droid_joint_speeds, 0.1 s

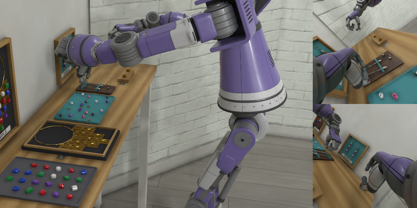R joints 45 42 -31 83 94 -35 -46, 591 -183 110, 41 37 -83, 62 55 55, 10, tips 17 29 106, 17 65 107, 6 43 75, -10 41 66. L joints 78 23 -70 42 112 -65 -77, 576 101 40, 0 -13 -99, -16 98 -13, 6, tips 17 -32 106, 18 -62 107, 6 -44 74, -10 -41 66. Torso joints 519. Base. Camera -265 1495 729, 32 -84 -44, -93 -37 4

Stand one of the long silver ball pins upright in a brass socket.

[0.00, 0.00, 0.00, 0.01, 0.00, 0.00, 0.00, 0.89, 0.000, 0.000, 0.000, 0.000, 0.000, 0.000, 0.000, 0.000, 0.000, 0.000, 0.000, 0.000, -0.06, -0.23, 0.05, -0.44, 0.00, -0.05, -0.28, 0.94, 0.000, 0.000, 0.000, 0.000, 0.000, 0.000, 0.000, 0.000, 0.000, 0.000, 0.000, 0.000, 0.000, 0.000, 0.000, 0.00]
